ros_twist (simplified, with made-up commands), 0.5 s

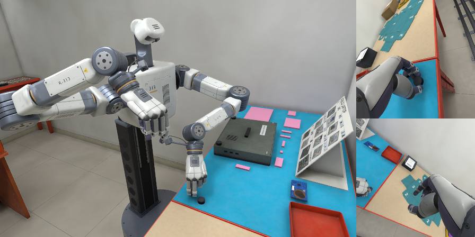R 460 -340 336, 0 0 -100, 98 18 0, 15, tips 15 25 125, 15 68 125, 6 43 74, -10 41 66, -22 39 60. L 437 -162 16, 0 0 -100, -64 77 0, 21, tips 15 -28 124, 24 -64 125, 6 -64 125, -9 -41 57, -21 -40 52. Base. Camera 867 -689 628, -61 67 -41, 75 66 -5

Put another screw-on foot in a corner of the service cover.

right_twist: {linear: {x: 0.000, y: 0.000, z: 0.000}, angular: {x: 0.00, y: 0.00, z: 0.00}}
right_gripper: {position: 0.015}
right_thumb: {thumb_x: 0.000, thumb_y: 0.000, thumb_z: 0.000}
right_index: {index_x: 0.000, index_y: 0.000, index_z: 0.000}
right_middle: {middle_x: 0.000, middle_y: 0.000, middle_z: 0.000}
right_ring: {ring_x: 0.000, ring_y: 0.000, ring_z: 0.000}
right_little: {little_x: 0.000, little_y: 0.000, little_z: 0.000}
left_twist: {linear: {x: 0.032, y: 0.076, z: 0.094}, angular: {x: 0.00, y: 0.00, z: 0.57}}
left_gripper: {position: 0.006}
left_thumb: {thumb_x: 0.000, thumb_y: 0.000, thumb_z: 0.000}
left_index: {index_x: 0.000, index_y: 0.000, index_z: 0.000}
left_middle: {middle_x: 0.000, middle_y: 0.000, middle_z: 0.000}
left_ring: {ring_x: -0.001, ring_y: -0.002, ring_z: -0.002}
left_little: {little_x: -0.001, little_y: -0.002, little_z: -0.002}
cmd_vel: {linear: {x: 0.000, y: 0.000}, angular: {z: 0.000}}
